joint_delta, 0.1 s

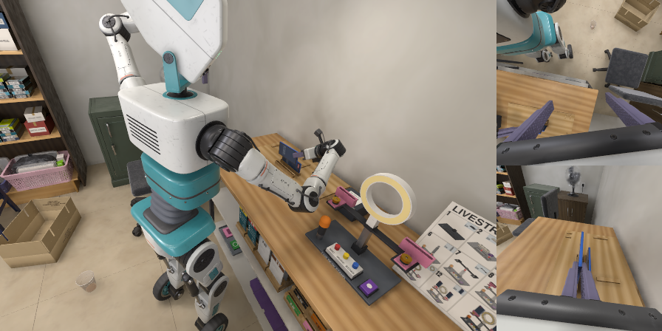R joints 40 30 -19 74 -96 78 -60, 604 -168 146, 29 76 -58, 94 -35 0, 8. L joints -11 135 45 100 -40 104 -141, 340 282 472, 0 0 -100, 0 100 0, 128. Torso joints 400. Base. Camera -313 -591 720, 65 52 -56, 66 -75 6

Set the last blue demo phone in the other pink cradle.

R567528476543486559590492 L501500500500500500500500 B500500500
